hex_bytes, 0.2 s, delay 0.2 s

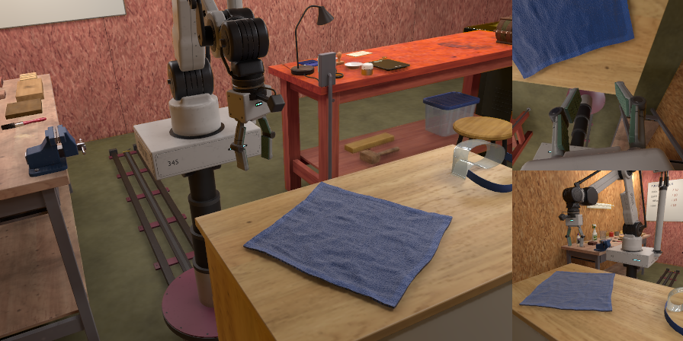R -29 392 873, 1 100 2, -73 2 -68, 56. Camera 1559, -3 43 90, 100 7 0

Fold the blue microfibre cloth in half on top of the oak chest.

91E9279457F580A76EAA9
